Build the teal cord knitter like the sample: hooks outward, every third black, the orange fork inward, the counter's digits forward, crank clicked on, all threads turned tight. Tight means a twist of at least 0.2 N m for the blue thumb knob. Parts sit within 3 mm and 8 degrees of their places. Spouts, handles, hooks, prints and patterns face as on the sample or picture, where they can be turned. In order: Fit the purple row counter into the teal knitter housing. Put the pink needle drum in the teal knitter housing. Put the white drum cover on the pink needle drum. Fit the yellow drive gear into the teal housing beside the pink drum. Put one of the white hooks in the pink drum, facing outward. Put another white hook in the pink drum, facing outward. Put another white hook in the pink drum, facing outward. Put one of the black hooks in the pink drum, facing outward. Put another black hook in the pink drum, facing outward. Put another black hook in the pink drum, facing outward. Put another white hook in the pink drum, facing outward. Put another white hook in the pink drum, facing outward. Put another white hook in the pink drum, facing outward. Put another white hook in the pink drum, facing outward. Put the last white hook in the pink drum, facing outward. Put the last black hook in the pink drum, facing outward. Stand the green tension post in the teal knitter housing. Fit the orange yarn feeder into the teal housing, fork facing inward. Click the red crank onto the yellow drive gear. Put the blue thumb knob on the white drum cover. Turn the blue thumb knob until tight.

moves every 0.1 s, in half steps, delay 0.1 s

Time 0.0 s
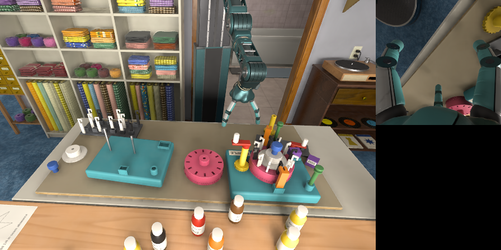C536 R554621434500600500512500401148t500416653i573542653m427542653e552538478

hold
R500498498500494494500
R498496498501488488500
R496492496501480480500
R496490498501474474500
R496484496500470468500
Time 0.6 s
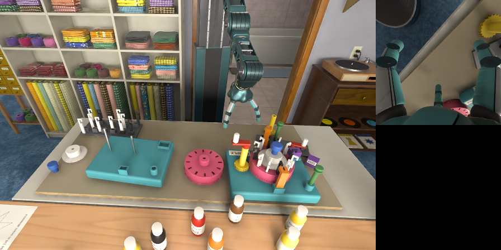C536 R554620434510599501522499403148t500416653i573542653m427542653e550538477

R496480498500466464500
R496476496498468468500
R497474490493474476500
R499478474487488489500t500506500i495497500m505497500
R502482454480506505500t500512500i490494500m510494500
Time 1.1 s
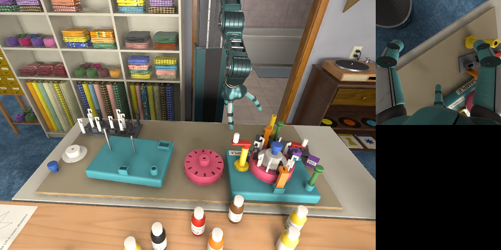C536 R554614432535593504545487412148t500416653i573542653m427542653e544537476

R505478434471520517500t500511500i490494500m510494500
R506468422465528522500t500509500i491495500m509495500
R506452420461532522500t500506500i491495500m509495500
R508440420459534518500t500505500i491495500m509495500
R506430426461530512500t500505500i491495500m509495500
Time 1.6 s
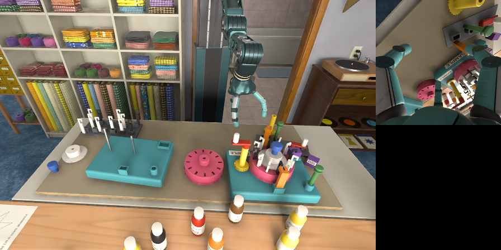C536 R555605413518594471530467411117t500432653i557533653m443533653e548541479

R506422430462526508500t500507500i491495500m509495500
R503418438464518506500t500508500i491495500m509495500
R501416442468510504500t500508500i490494500m510494500
R497416442470500504500t500508500i490494500m510494500
R495416440470492504500t500508500i490494500m510494500
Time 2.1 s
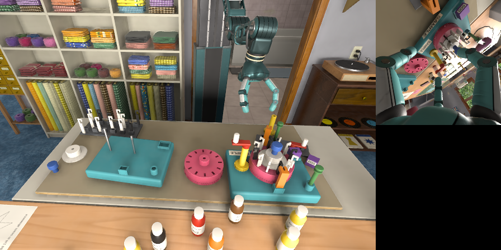C536 R555584395505580441518441421089t500442653i544525653m456525653e551542480

R495428442468490504500t500508500i490494500m510494500
R493442446466496504500t500509500i489494500m511494500
R496466456470502504500t500512500i489494500m511494500
R502490468474504503500t500512500i495497500m505497500
R503504482482504499500t500513500i496498500m504498500
